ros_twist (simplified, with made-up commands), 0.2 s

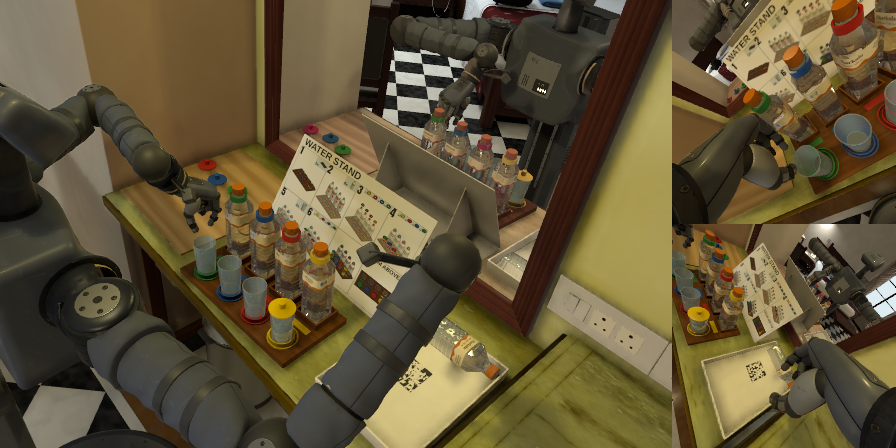R 442 -501 312, 0 0 -100, 82 57 0, 24, tips 15 20 124, 15 74 126, 6 44 74, -10 40 66, -22 39 60. L 418 66 147, -3 5 -100, -100 2 3, 12, tips 15 -27 124, 15 -66 125, 6 -43 74, -10 -41 66, -21 -39 59. Base. Camera -126 -820 966, 59 53 -62, 71 -70 7

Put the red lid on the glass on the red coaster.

right_twist: {linear: {x: 0.000, y: 0.000, z: 0.000}, angular: {x: 0.00, y: 0.00, z: 0.00}}
right_gripper: {position: 0.024}
right_thumb: {thumb_x: 0.000, thumb_y: 0.000, thumb_z: 0.000}
right_index: {index_x: 0.000, index_y: 0.000, index_z: 0.000}
right_middle: {middle_x: 0.000, middle_y: 0.000, middle_z: 0.000}
right_ring: {ring_x: 0.000, ring_y: 0.000, ring_z: 0.000}
right_little: {little_x: 0.000, little_y: 0.000, little_z: 0.000}
left_twist: {linear: {x: 0.036, y: 0.224, z: -0.022}, angular: {x: 0.07, y: -0.02, z: 0.53}}
left_gripper: {position: 0.012}
left_thumb: {thumb_x: 0.000, thumb_y: 0.000, thumb_z: 0.000}
left_index: {index_x: 0.000, index_y: 0.000, index_z: 0.000}
left_middle: {middle_x: 0.000, middle_y: 0.000, middle_z: 0.000}
left_ring: {ring_x: 0.000, ring_y: 0.000, ring_z: 0.000}
left_little: {little_x: 0.000, little_y: 0.000, little_z: 0.000}
cmd_vel: {linear: {x: 0.000, y: 0.000}, angular: {z: 0.00}}
